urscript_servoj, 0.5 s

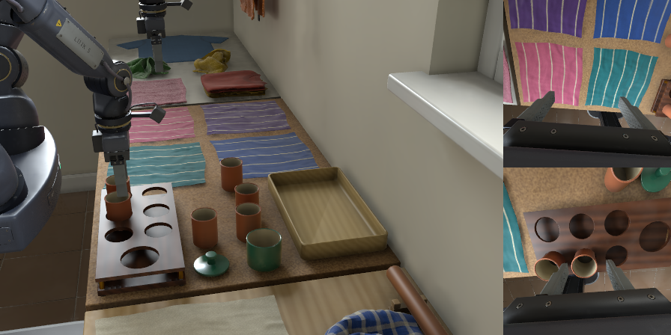R joints -1 21 15 129 -37 43 46, 330 -154 122, 0 0 -100, 0 -100 0, 65. L joints 1 15 -1 98 -21 68 6, 435 286 244, 0 0 -100, 0 -100 0, 110. Torso joints 525. Base. Camera 399 -1222 676, 17 88 -45, 98 -19 -1
servoj([-0.0255, 0.3621, 0.2546, 2.2502, -0.6526, 0.7488, 0.7989]) # right
rq_move(105) # right
servoj([0.0226, 0.2544, -0.0175, 1.7044, -0.3721, 1.1941, 0.1009]) # left
rq_move(0) # left
set_torso([0.525])
set_base([0.000, 0.000, 0.0000])

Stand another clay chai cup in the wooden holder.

servoj([0.0707, 0.4396, 0.2271, 2.0518, -0.6284, 0.8134, 0.6109]) # right
rq_move(93) # right
set_base([0.000, 0.000, 0.0002])
